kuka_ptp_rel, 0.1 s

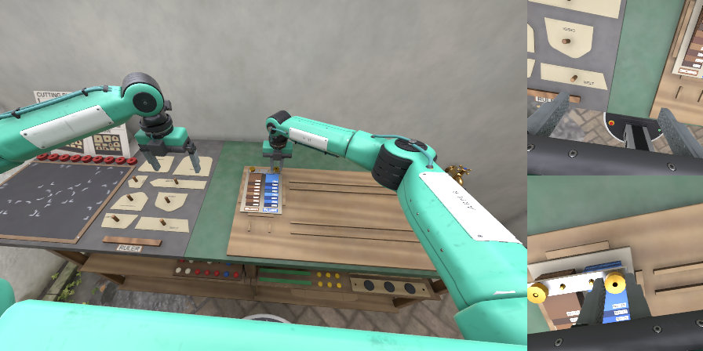R joints 82 7 -93 59 -95 82 52, 711 -4 898, 0 -1 -100, 1 -100 1, 25. L joints 91 59 -81 117 95 -99 58, 509 286 1073, 0 0 -100, 0 -100 0, 110. Torso joints 658. Base. Camera 136 8 1450, 69 5 -72, 7 -100 0

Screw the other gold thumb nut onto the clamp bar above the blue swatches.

R: PTP_REL {A1 -0.06, A2 -0.07, A3 -0.02, A4 -0.16, A5 -0.02, A6 -0.06, A7 -0.09}
R: GRIP(12.1)
